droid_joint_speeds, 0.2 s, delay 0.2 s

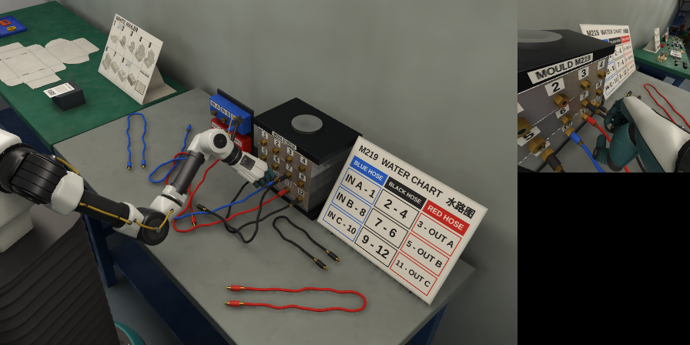R joints 31 24 88 -14 -90 91, 556 -496 987, 47 -2 -88, -5 -100 0, 10, tips 18 29 107, 18 65 108, 6 43 74, -10 40 66, -21 39 59. Torso joints 363. Base. Camera -530 -1052 2010, 68 36 -64, 47 -88 1

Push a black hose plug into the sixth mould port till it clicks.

[-0.30, 0.19, 0.40, 0.49, 0.10, -0.40, 0.89, 0.000, 0.000, 0.000, 0.000, 0.000, 0.000, 0.000, 0.000, 0.000, 0.000, 0.000, 0.000, 0.000, 0.000, 0.000, 0.000, 0.000, 0.000, 0.00]
